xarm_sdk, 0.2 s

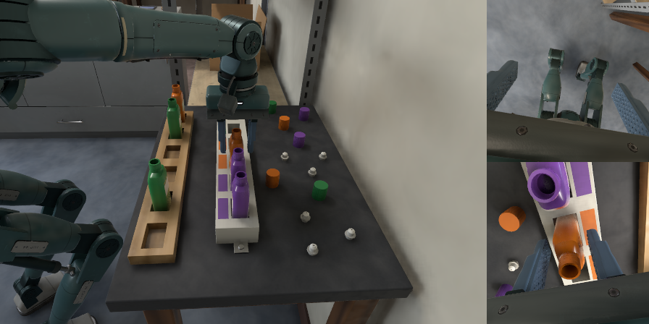R 376 -558 82, 0 0 -100, -73 68 0, 44. L 398 124 319, 0 0 -100, 0 -100 0, 110. Base. Camera 16 -906 420, 59 54 -60, 69 -72 3
right.set_servo_cartesian([375.7, -557.8, 82.1, 180.0, 0.3, -133.1])
right.set_gripper_position(338)
left.set_servo_cartesian([398.0, 123.7, 319.3, 180.0, 0.0, 0.1])
left.set_gripper_position(850)
base.move(0.0, 0.0, 0.0)

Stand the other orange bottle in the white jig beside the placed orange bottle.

right.set_servo_cartesian([375.7, -557.8, 97.1, 180.0, 0.2, -133.1])
right.set_gripper_position(384)
base.move(-0.1, 0.1, 0.0)
